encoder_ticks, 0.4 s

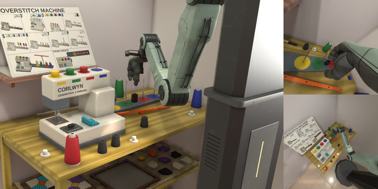R joints 21 17 102 0 -76 0, 667 -202 170, 9 -4 -99, 93 -36 10, 47, tips 19 23 148, 31 89 150, 8 89 150, -13 48 80. Torso joints 675. Base. Camera -598 759 615, 74 -60 -31, -61 -79 6
2284,2246,3207,2046,1178,2050,47,19,23,148,31,89,150,8,89,150,-13,48,80,675,0,0,2048

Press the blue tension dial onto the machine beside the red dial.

2380,2272,3101,2061,1270,2027,47,19,23,148,31,89,150,8,89,150,-13,48,79,675,0,0,2048
